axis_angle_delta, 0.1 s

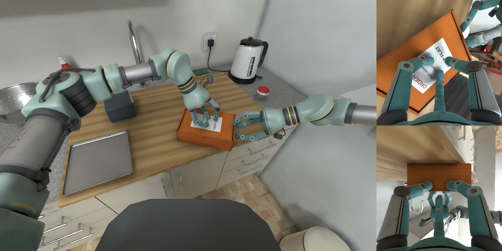R 492 -192 98, 20 82 -54, -78 47 42, 34, tips 0 -25 147, 22 13 147, -22 12 147. L 518 -82 113, -10 -51 -85, -23 -82 52, 27, tips 0 22 146, 18 -10 146, -19 -10 146. Base. Head 0 47. Camera 106 -1 523, 68 0 -73, 0 -100 0

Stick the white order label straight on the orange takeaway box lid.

right position: 0.0 0.0 0.0; rotation: 0.90 0.39 -0.17 0.1; gripper: 3.4; index: 0.0 0.0 0.0; middle: 0.0 0.0 0.0
left position: 0.0 -0.1 -0.5; rotation: 0.89 0.45 0.09 0.2; gripper: 2.9; thumb: 0.0 0.0 0.0; index: 0.0 -0.1 0.1; middle: 0.0 -0.2 0.1
base: 0.0 0.0 0.0
head: -0.1 0.0
